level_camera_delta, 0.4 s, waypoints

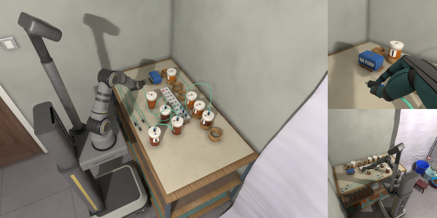R -175 1040 1235, -32 78 54, 81 -7 58, 3, tips 15 26 105, 14 46 106, 6 38 52. Base. Camera 1187, 0 73 68, 100 0 0

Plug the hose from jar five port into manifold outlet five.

R551441462471514480497t502527488i505473486m500500500 B500500500
